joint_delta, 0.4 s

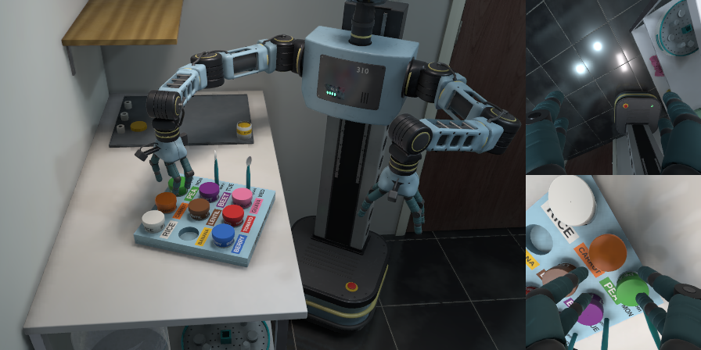R joints 91 35 -81 52 -95 98 -52, 610 -313 921, 0 1 -100, -38 -93 -1, 57, tips 19 -37 131, 19 37 131, -19 36 131, -19 -37 131. L joints 88 44 -74 85 -93 104 -50, 532 238 949, 0 0 -100, 0 -100 0, 112, tips 19 66 131, 19 -66 131, -19 -66 131, -19 66 131. Torso joints 607. Base. Camera 1452 313 1676, -75 -33 -58, -42 91 2

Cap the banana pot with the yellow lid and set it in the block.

R480612497496492478388499t500500500i500500500m500500500r500500500 B500500500
